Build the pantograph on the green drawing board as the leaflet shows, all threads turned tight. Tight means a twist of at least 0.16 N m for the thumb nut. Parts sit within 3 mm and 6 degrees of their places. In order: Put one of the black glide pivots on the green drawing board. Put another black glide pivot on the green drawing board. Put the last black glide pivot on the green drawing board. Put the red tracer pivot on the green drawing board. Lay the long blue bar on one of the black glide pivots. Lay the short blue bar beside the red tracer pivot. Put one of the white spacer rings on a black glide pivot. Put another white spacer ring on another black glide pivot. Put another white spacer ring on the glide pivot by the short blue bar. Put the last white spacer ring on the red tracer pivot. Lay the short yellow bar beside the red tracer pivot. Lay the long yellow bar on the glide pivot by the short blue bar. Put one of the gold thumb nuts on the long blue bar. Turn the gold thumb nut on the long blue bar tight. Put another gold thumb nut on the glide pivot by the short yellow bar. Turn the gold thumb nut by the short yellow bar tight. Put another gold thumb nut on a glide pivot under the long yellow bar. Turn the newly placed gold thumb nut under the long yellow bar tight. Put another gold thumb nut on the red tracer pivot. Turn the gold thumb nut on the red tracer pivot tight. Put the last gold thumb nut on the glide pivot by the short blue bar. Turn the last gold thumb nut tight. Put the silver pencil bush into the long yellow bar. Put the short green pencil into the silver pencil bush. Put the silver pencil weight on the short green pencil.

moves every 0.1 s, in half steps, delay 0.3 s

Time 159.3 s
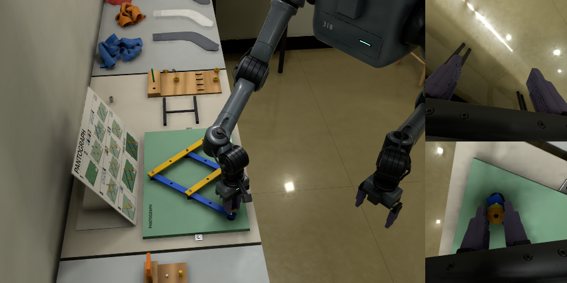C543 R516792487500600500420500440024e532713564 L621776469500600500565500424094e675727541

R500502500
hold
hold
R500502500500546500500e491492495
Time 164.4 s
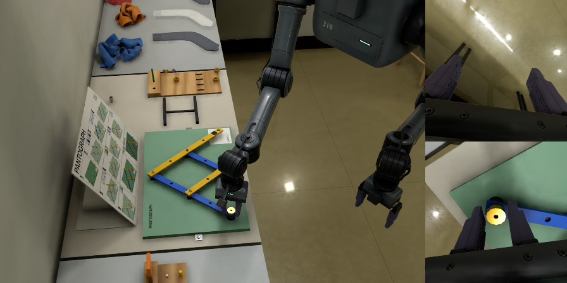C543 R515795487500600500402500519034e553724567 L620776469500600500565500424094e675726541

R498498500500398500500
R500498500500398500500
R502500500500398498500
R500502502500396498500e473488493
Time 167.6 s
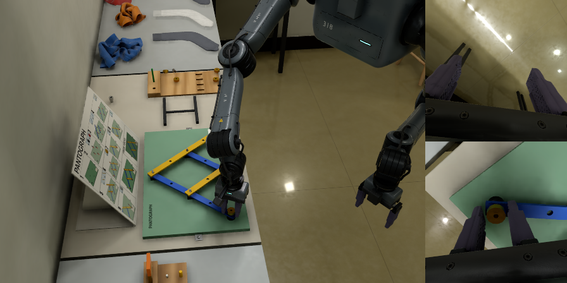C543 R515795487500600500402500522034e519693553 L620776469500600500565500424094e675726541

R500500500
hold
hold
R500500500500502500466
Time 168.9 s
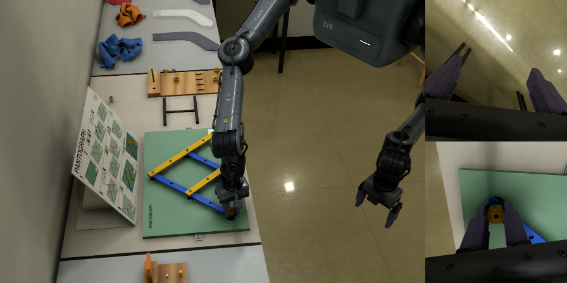C543 R515795487500600500406500467024e518690551 L620776469500600500565500424094e675726541

R500500500500602500500
R500500500500602500500
R500500500500604500500
R500500500500604500500
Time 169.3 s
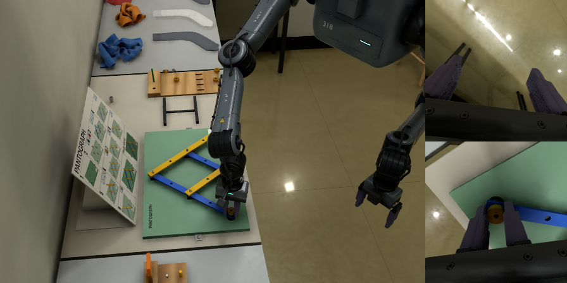C543 R515795487500600500404500530024e520694553 L620776469500600500565500424094e675726541

R500500500500602500500
R500500500500602500500
R500500500500604500500
R500500502500604500500
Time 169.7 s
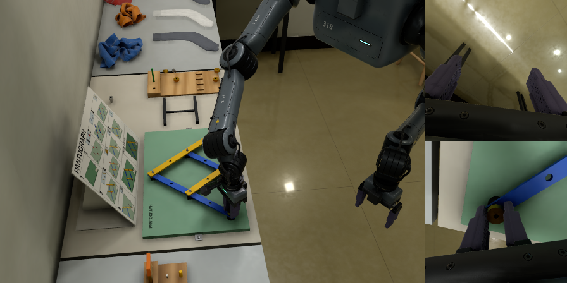C543 R515795487500600500455500589024e521697555 L620776469500600500565500424094e675726541

R500500500500602500500
R500500500500602500500
R500500500500602500500
R500500500500604500500
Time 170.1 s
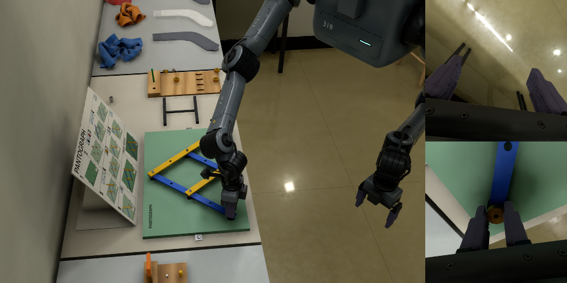C543 R515795487500600500532500595024e523702557 L621776469500600500565500424094e675726541

R500500500500604500500
R500500500500602500500
R500500500500602500500
R500500500500602500500
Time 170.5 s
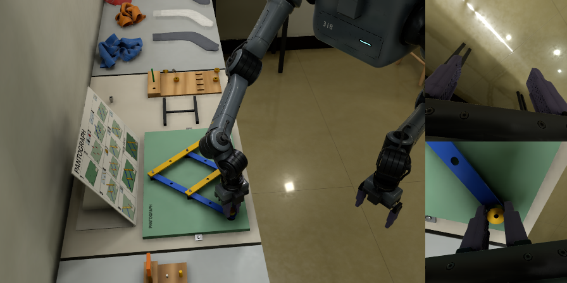C543 R515795487500600500590500543024e525706560 L621776469500600500565500424094e675726541

R500500500500604500500
R500500500500604500500
R500500500500602500500
R500500500500602500500
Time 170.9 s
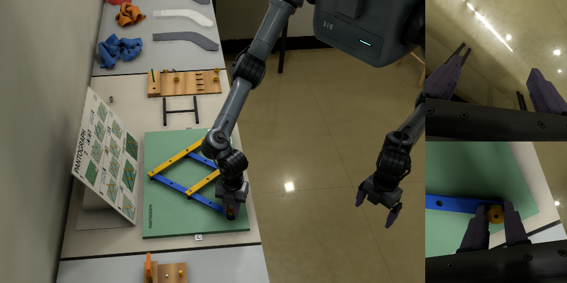C543 R515795487500600500594500465024e530712563 L621776469500600500565500424094e675726541

R500500500500602500500
R500500500500602500500
R500502500500602500500
R500502500500602500500
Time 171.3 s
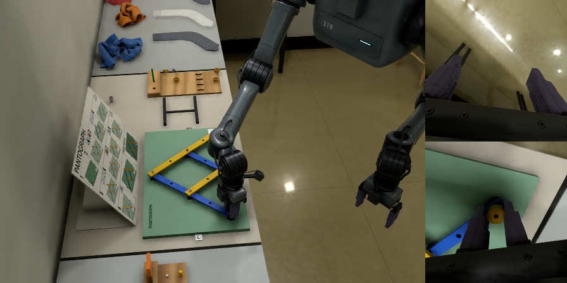C543 R516795487500600500540500408024e538718566 L621776469500600500565500424094e675726541

R500502500500602500500
R500502500500602500500
R500502500500604500500
R500502500500604500500
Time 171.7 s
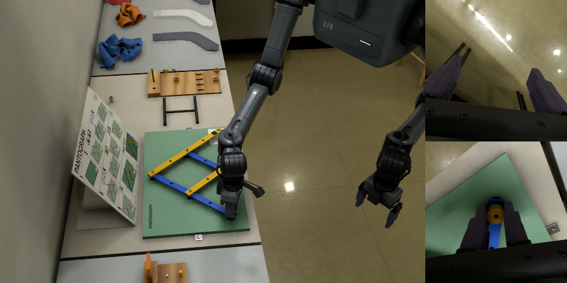C543 R516795487500600500462500408024e545722569 L621776469500600500565500424094e675726541

R498502500500602500500
R498502500500602500500
R500502500500578500500e508502497
R500502500500536500500
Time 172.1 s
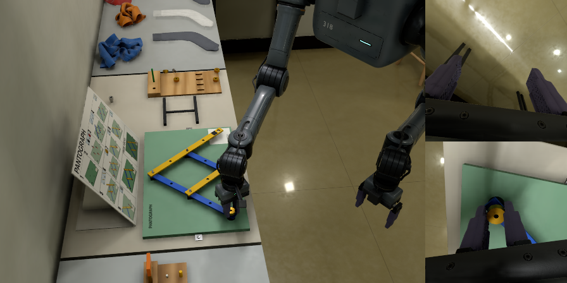C543 R515795487500600500407500464024e551724569 L621776469500600500565500424094e675726541

hold
hold
hold
R500502500500498500510
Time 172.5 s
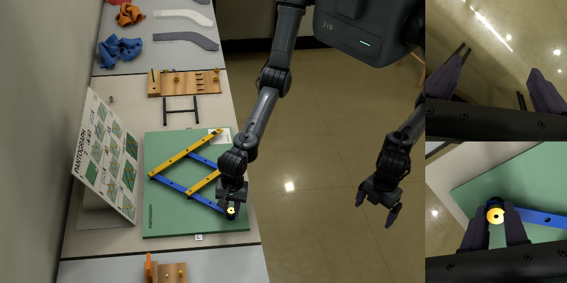C543 R515795487500600500402500519024e552724568 L620776469500600500565500424094e675727541

hold
hold
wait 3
R500498498498474500500
R500498500498430500500
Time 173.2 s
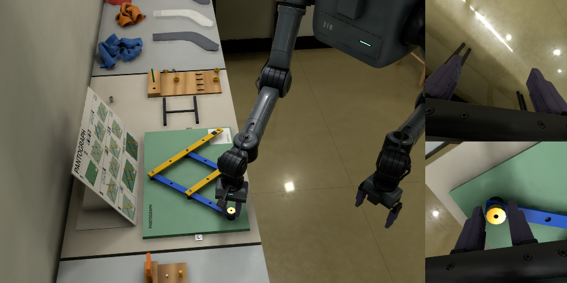C543 R515796487500600501402500519034e552724568 L620776469500600500565500424094e675727541

R500500502500402500500
R500500500500392500500
R500500500500392500500
R500500500500392500500
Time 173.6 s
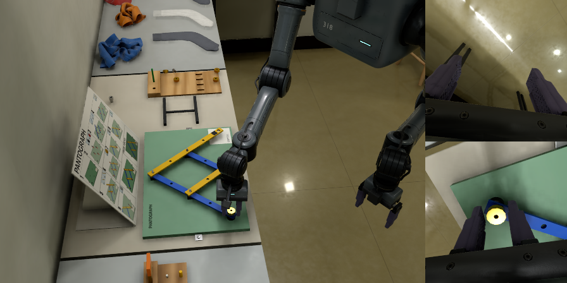C543 R515795487500600500400500493034e552724569 L621776469500600500565500424094e675727541

R500500500500392500500
R500500500500394500500
R500500500502394498500
R500500500502394498500
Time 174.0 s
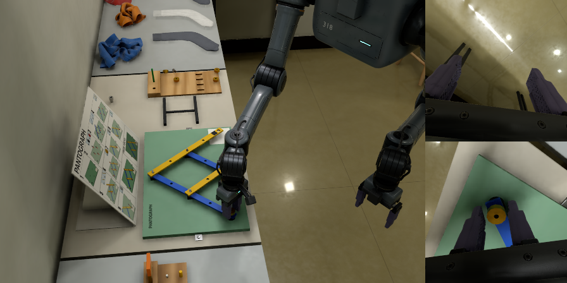C543 R516795487499600500439499421034e548724570 L620776469500600500565500424094e675727541

R500498500500392500500
R500500502500392500500e462474486
R500500502500394498500
R498498498500394498500
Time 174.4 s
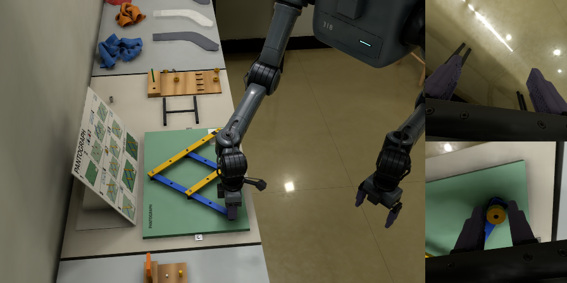C543 R516795487500600500517500401034e542721568 L620776469500600500565500424094e675727541

R498500500502394500500
R500500500500394500500
R500500500500394500500
R498500500502392500500
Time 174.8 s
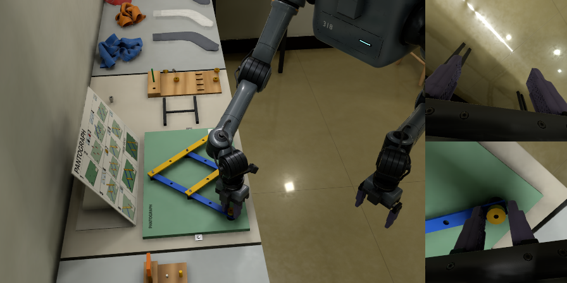C543 R515795487500600500585500447034e534715565 L620776469500600500565500424094e675726541

R500500500502392498500
R500498498500392498500
R500498500500392500500
R500500500500394500500
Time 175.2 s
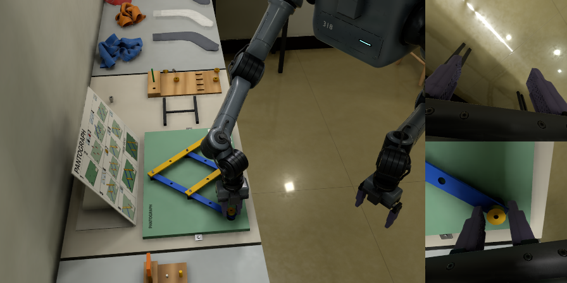C543 R515796487500600500596500527034e527709561 L620776469500600500565500424094e675726541

R500500500500394500500
R498500500500392500500
R500500500500392500500
R500498498500392500500
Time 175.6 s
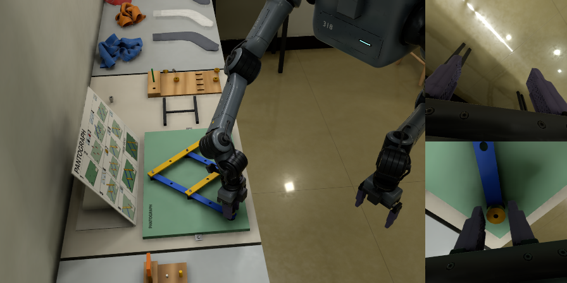C543 R515795487500600500544500590034e524703558 L620776469500600500565500424094e675726541

R500498498500392500500
R502500498500394500500
R502500500500392500500
R500500500500392500500
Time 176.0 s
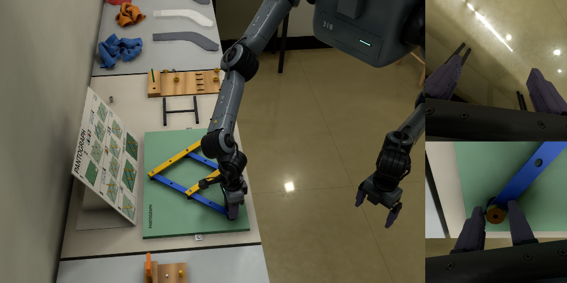C543 R515795487500600500462500593034e521699556 L620776469500600500565500424094e675726541

R498500500500418500500
R500498500500462498500
hold
R500500500
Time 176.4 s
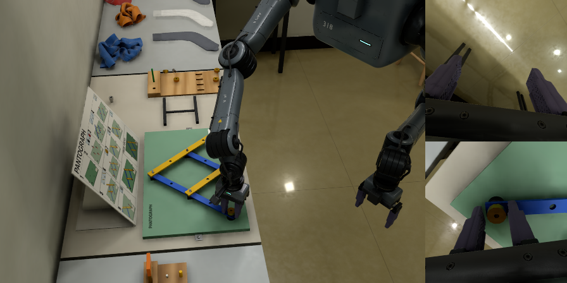C543 R515795487499600500406499534034e520695554 L621776469500600500565500424094e675726541

hold
R500500500500500500465
R500500500
hold
hold
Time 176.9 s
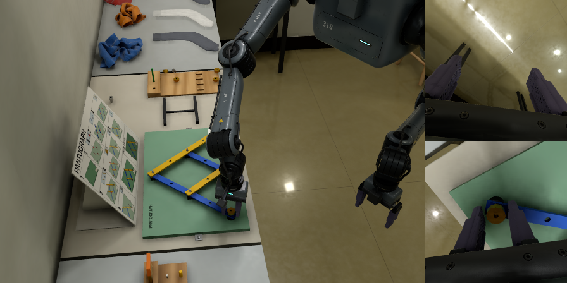C543 R515795487500600500402500518034e519694553 L620776469500600500565500424094e675726541

hold
hold
R500500500500526500500
R500500500500570500500
R500500500500598500500
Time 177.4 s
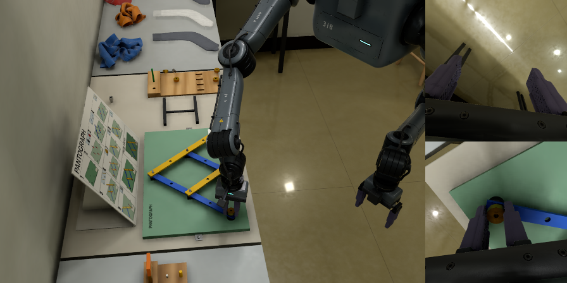C543 R515795487500600500402500518024e519694553 L620776469500600500565500424094e675726541

R500500500500608500500
R500500500500608500500
R500500500500606500500
R500500500500608500500
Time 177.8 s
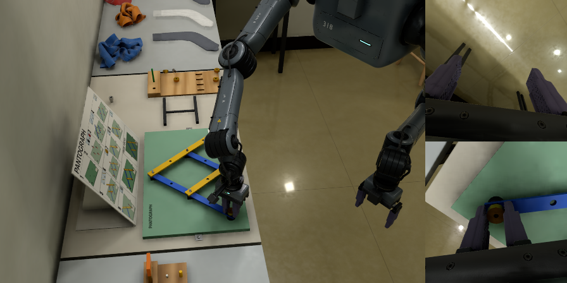C543 R515795487500600500420500559024e520696554 L621776469500600500565500424094e675726541

R500500500500610500500
R500500500500608500500
R500500500500606500500
R500500502500606500500
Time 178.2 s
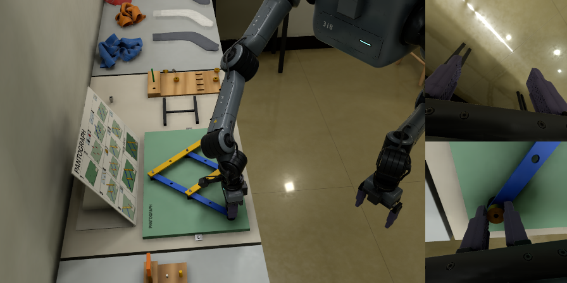C543 R515795487500600500491500600024e522700557 L621776469500600500565500424094e675726541

R500500502500608500500
R500500502500608498500
R500502500500608498500
R500502500500608500500
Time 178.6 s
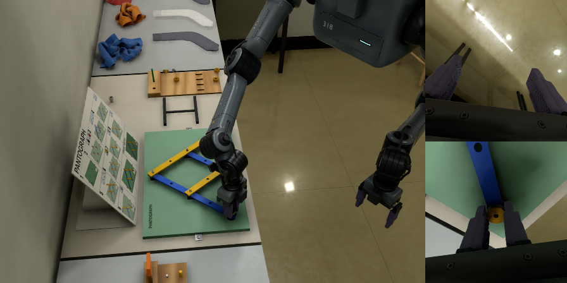C543 R515795487500600500568500574024e524705559 L621776469500600500565500424094e675726541

R500502500500608500500
R500502500500608500500
R500502500500608500500
R500502500500608500500
